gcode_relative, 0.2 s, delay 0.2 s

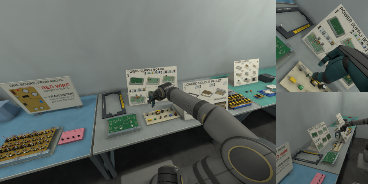R 450 -75 191, 0 0 -100, 100 0 0, 12, tips 12 22 105, 13 56 106, 5 37 62. Base. Camera 23 136 639, 78 -21 -59, -26 -97 0

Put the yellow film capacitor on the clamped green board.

G91 G1 X-0.7 Y0.1 Z-17.5 A0.0 B0.0 C0.0 S11.4
